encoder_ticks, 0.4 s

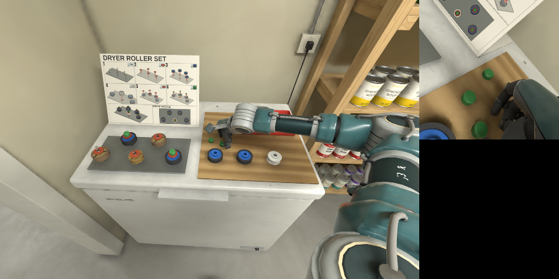R joints 71 72 -86 110 48 -56 60, 543 -309 30, 0 0 -100, 99 -15 0, 19, tips 17 23 106, 17 71 108, 6 43 74, -10 40 65, -21 39 59. Torso joints 681. Base. Head -26 46. Camera 125 -41 553, 62 -31 -72, -45 -90 0
2859,2870,1067,3294,2591,1414,2726,19,17,23,106,17,71,108,6,43,74,-10,40,65,-21,39,59,681,0,0,2048,1747,2570

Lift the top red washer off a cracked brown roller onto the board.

2897,2883,1098,3314,2647,1363,2687,19,17,23,106,17,71,108,6,44,74,-10,40,65,-22,39,59,681,0,0,2048,1748,2570
